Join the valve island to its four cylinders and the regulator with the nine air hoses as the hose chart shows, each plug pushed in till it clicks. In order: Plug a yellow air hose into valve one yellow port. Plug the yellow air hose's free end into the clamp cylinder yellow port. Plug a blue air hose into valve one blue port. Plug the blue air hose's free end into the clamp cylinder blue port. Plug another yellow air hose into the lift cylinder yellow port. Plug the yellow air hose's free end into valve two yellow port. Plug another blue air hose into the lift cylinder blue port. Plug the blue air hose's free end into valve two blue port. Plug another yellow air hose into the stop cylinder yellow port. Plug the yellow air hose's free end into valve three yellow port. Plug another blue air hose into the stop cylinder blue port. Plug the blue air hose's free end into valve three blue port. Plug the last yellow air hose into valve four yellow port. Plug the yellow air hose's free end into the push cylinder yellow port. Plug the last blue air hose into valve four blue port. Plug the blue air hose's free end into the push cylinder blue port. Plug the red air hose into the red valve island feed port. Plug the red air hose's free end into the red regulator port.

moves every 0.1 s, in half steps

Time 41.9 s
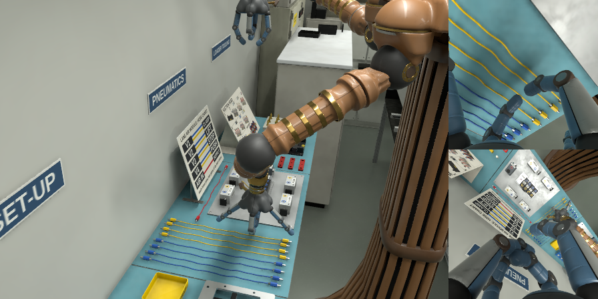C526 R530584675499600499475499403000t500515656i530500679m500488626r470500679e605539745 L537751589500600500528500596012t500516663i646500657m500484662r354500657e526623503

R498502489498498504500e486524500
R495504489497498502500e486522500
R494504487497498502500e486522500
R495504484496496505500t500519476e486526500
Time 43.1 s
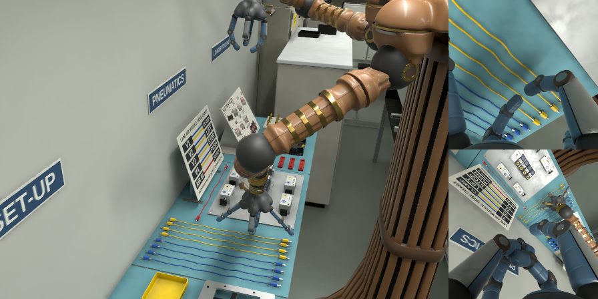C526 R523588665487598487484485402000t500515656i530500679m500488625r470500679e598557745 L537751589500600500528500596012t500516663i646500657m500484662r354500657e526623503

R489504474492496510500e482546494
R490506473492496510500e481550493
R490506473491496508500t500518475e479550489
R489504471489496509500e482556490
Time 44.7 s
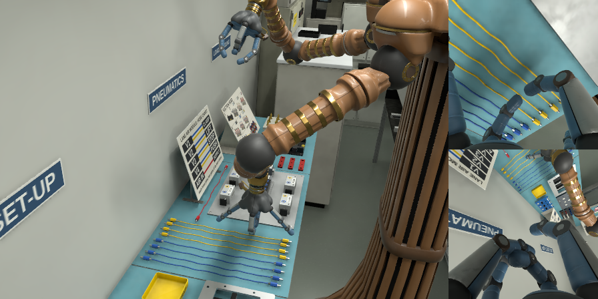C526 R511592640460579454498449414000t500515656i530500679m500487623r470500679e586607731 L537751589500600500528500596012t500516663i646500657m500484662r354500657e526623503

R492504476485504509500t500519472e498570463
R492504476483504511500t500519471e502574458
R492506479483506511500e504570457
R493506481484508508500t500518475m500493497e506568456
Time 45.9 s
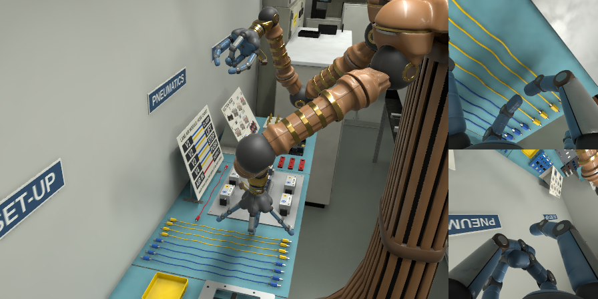C526 R504599631440552439493421439000t500516653i530500679m500485622r470500679e594650700 L537751589500600500528500596012t500516663i646500657m500484662r354500657e526623503

R501524497487514501500m500493497e531554443
R503528498487514501500t500518475m500493497e534552441
R503530501486514500500m500493497e539550441
R503534501486514500500e540546442
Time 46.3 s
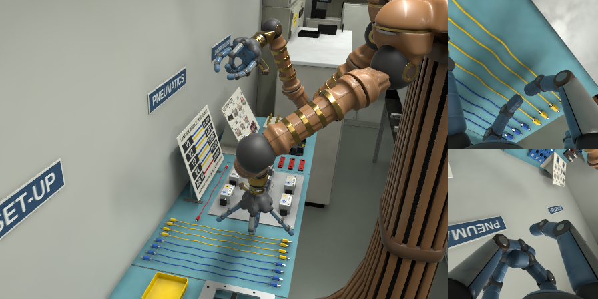C526 R504605631434545440488415449000t500516653i530500679m500484621r470500679e601661687 L537751589500600500528500596012t500516663i646500657m500484662r354500657e526623503

R506536501487514498500e541544441
R509538499488514496500t500518474e543540440
R508540495488514496500t500518473m500493497e546536441
R509544492488512496500t500518472m500493497e550536443
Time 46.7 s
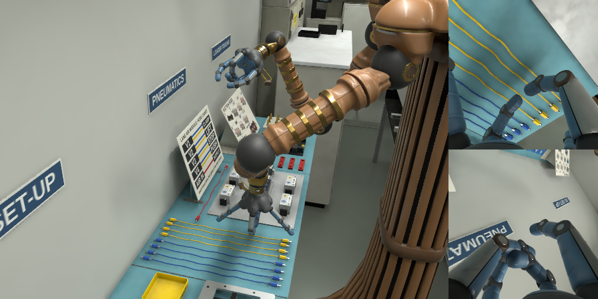C526 R505614631429541443481411459000t500516654i530500679m500484621r470500679e611670674 L536751589500600500528500596012t500516663i646500657m500484662r354500657e526623503

R511546488488512496500t500518471m500493497e552532444
R511546484488510496500m500493497e552528444
R513550480488508496500t500518475m500493497e553526446
R514552477487508494500m500493496e557522448
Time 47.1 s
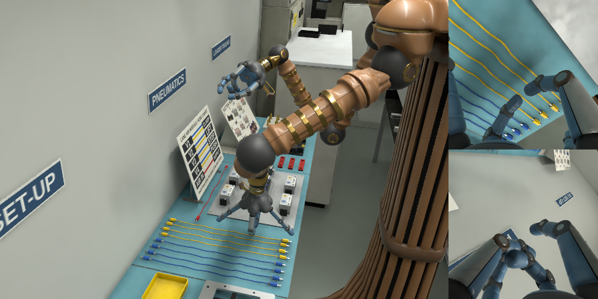C526 R507625627427539444475408469000t500517651i530500679m500482618r470500679e623677662 L537751589500600500528500596012t500516663i646500657m500484662r354500657e526623503

R516554476489508493500m500493496e559518451
R518554472490506495500t500517475m500493496e562516457
R523558472490506495500t500517474
R525560473490506492500t500517473m500493496
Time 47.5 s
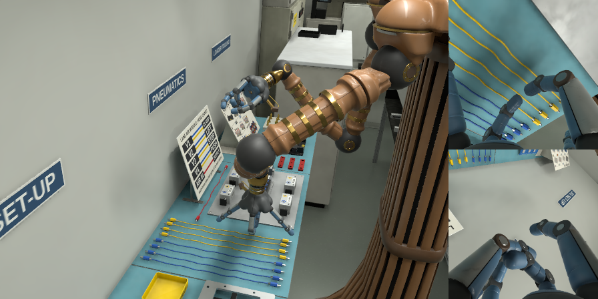C526 R510637621426538444469407478000t500517651i530500679m500481617r470500679e637681652 L537751589500600500528500596012t500516663i646500657m500484662r354500657e526623503

R528560473493506493500t500517472m500493496
R529562475493506493500t500517471
R533564477495504492500e566502480
R535564481497504492500t500515477e565500490
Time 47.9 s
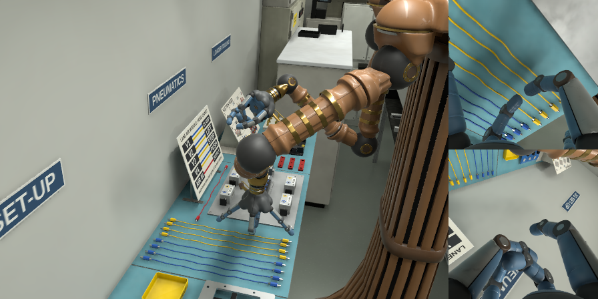C526 R516651616426539445463408484000t500519646i530500679m500478614r470500679e652682645 L537751589500600500528500596012t500516663i646500657m500484662r354500657e526623503

R539566480497504492500e568498493
R541566486497504492500e568496493
R541562491499504491500e563492496
R544562491502504492500t500515476e562490501
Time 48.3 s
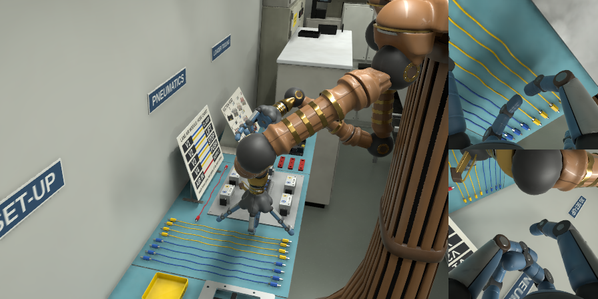C526 R524665613427543447457411486000t500519647i530500679m500478614r470500679e668680643 L536751589500600500528500596012t500516663i646500657m500484662r354500657e526623503

R543560494502504492500t500515475e560490505
R546558498503504493500t500515474e556488507
R547556499505502492500e556488510
R547556504505502492500e552486512
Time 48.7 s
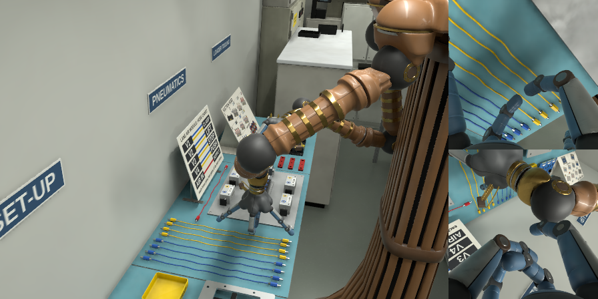C526 R534679612428549450452414485000t500520645i530500679m500478613r470500679e682678645 L537751589500600500528500596012t500516663i646500657m500484662r354500657e526623503

R545552505505502492500t500515477e550484516
R546550507506502494500t500515478e548484517
R547546508506500494500e547484518
R545544512507500496500e543484520
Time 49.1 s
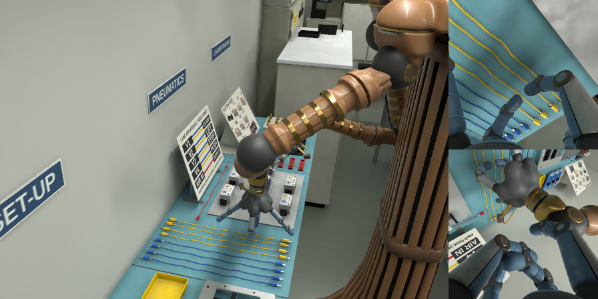C526 R544690614430554453448417482000t500520647i530500679m500478613r470500679e694674648 L537751589500600500528500596012t500516663i646500657m500484662r354500657e526623503

R543540513507500496500t500515476e540482522
R542538514507502496500t500515475e535482523
R539534513507502496500e533482522
R538534516508500495500e530484522
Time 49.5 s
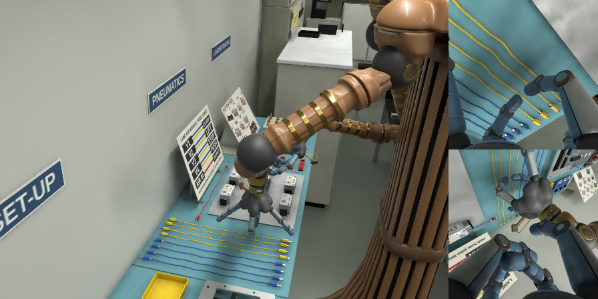C526 R552698617432559456445419478000t500520646i530500679m500478613r470500679e703669653 L537751589500600500528500596012t500516663i646500657m500484662r354500657e526623503

R538530516507500496500e528484523
R536528516507500496500t500515478e527484521
R533524515508500497500e523484521
R530522514506498499500e520484521
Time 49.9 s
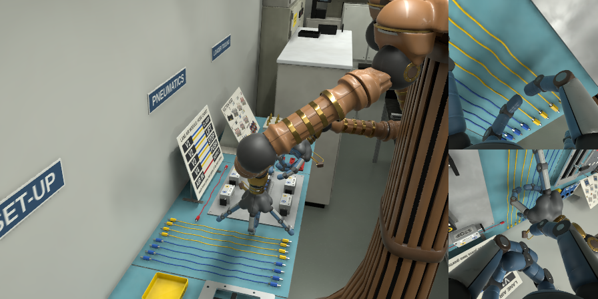C526 R559704621434563459443422473000t500520646i530500679m500478613r470500679e709665658 L537751589500600500528500596012t500516663i646500657m500484662r354500657e526623503

R528520515506498499500e519486519
R526516515506500499500t500515476e516488518
R523516514506500499500e515488517
R522514512t500515475e511490514
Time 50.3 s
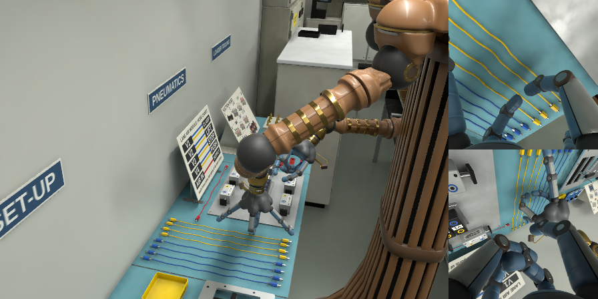C526 R564708624434565461443424470000t500519647i530500679m500478613r470500679e714662662 L537751589500600500528500596012t500516663i646500657m500484662r354500657e526623503

R519512512503498498500e511490514
R516510511503500498500t500515475e507492512
R512506509504500500500t500514478e506494510
R513506506
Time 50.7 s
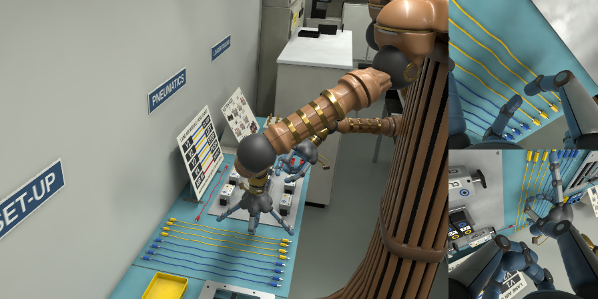C526 R567711626435566463442425467000t500520646i530500679m500478613r470500679e716660665 L537751589500600500528500596012t500516663i646500657m500484662r354500657e526623503

R510504505
R508504505502500499500
Rt500514477
Rt500515476
Rt500515475
hold
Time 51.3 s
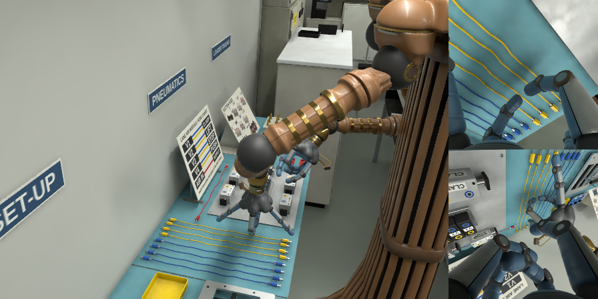C526 R568711627436567463442426467000t500520645i530500679m500478613r470500679e717659665 L537751589500600500528500596012t500516663i646500657m500484662r354500657e526623503

hold
Rt500514478
hold
R502500499
hold
Rt500514476
hold
Rt500515476
L502500499
Rt500515476 L500514500500496500500
Rt500514478 L499528498500492500500
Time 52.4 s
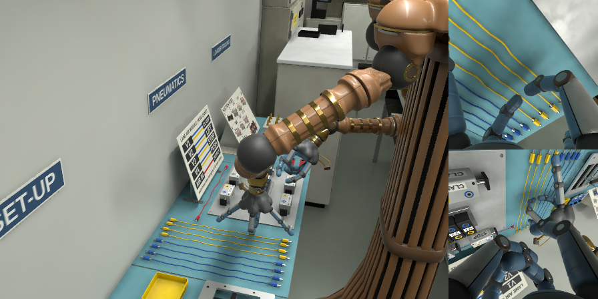C526 R568711627436567463442426467000t500520645i530500679m500478612r470500679e717659665 L536752589500600500527500596012t500516663i646500657m500484662r354500657e526624504

L499538498500488500500
L499538498501488502500
L501534497501490502500
Rt500514476 L499526498501494502500
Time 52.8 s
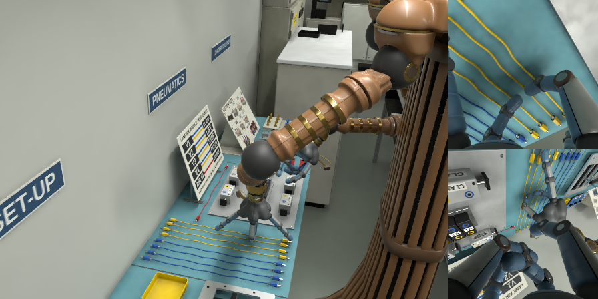C526 R568711627436567463442426467000t500520646i530500679m500477612r470500679e717659665 L536761589500600500518500598012t500516663i646500657m500484662r354500657e530630505

L503524501500496500500
L502522499
Rt500515476 L502512499
L502504499
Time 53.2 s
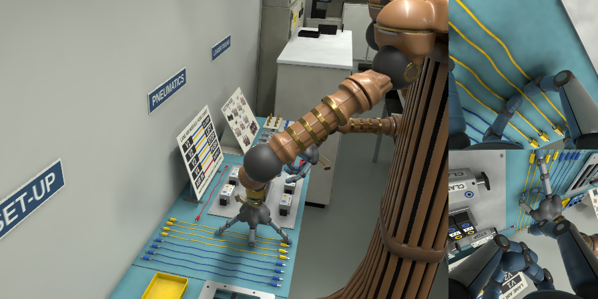C526 R568711627436567463442426467000t500520644i530500679m500477612r470500679e717659665 L536765589500600500517500599012t500516662i646500657m500484662r354500657e531632506

hold
Lt500500501m500500501
Lt500499501m500501501
Lt500496501m500504501
Lt500496501m500504501
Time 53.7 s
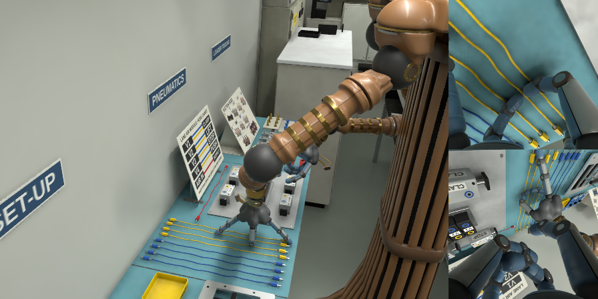C526 R568711627436567463442426467000t500520646i530500679m500477612r470500679e717659665 L536765589500600500517500599006t500513662i646500657m500487663r354500657e531632506

Lt500496500m500505500
Lt500495500m500505500
Lm500505500
Lt500496501m500505502
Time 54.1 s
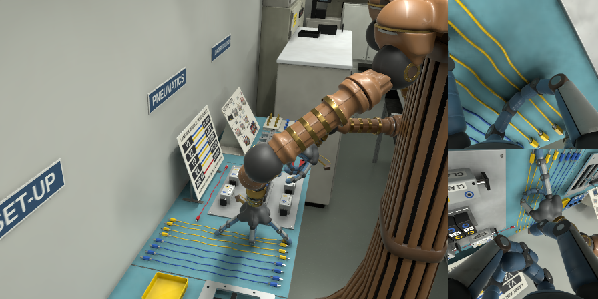C526 R568711627436567463442426467000t500520644i530500679m500477612r470500679e717659665 L536765589500600500517500599000t500508663i646500657m500492663r354500657e531632506

Rt500514478 Lt500501500m500506502
Lt500496497i499500501m500506496r501500501
Lt500487489i494500505m500517484r506500505
Lt500479482i493500506m500526472r507500506
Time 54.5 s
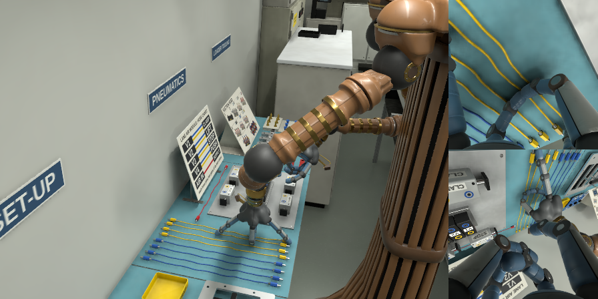C526 R568712627436567463442426467000t500520646i530500679m500477612r470500679e717659665 L536765589500600500517500599000t500508663i643500660m500494663r357500660e531632506

Rt500514476 Lt500478480i492500506m500530469r508500506
Lt500478480i492500506r508500506
Li492500506r508500506
Rt500515476 Li492500505r508500505
Li492500505r508500505
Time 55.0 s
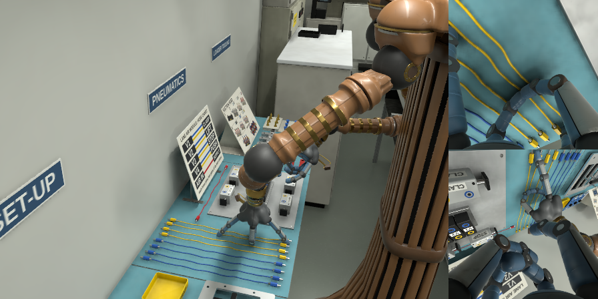C526 R568711627436567463442426467000t500520644i530500679m500477612r470500679e717659665 L536765589500600500517500599000t500507664i636500665m500493663r364500666e531632506

Li492500505m500530468r508500505
Rt500514478 L502502499i492500505r508500505
L502486499
L502466499i492500505r508500505
L499452498500502500500i492500505r508500505
